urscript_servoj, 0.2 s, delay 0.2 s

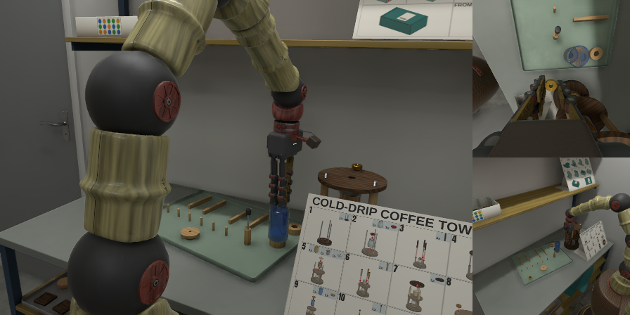R joints 19 11 21 93 0 54 -81, 565 -181 1021, 1 0 -100, 88 -47 1, 26. Torso joints 184. Base. Camera -361 -225 1397, 94 17 -28, 19 -98 2
servoj([0.3327, 0.1874, 0.3632, 1.6299, 0.0078, 0.9471, -1.4196])
rq_move(205)
set_torso([0.184])
set_base([0.000, 0.000, 0.0000])

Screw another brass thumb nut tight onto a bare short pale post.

servoj([0.4423, 0.1218, 0.2895, 1.5967, 0.0036, 1.1183, -1.8219])
rq_move(224)
set_base([0.000, 0.000, 0.0001])
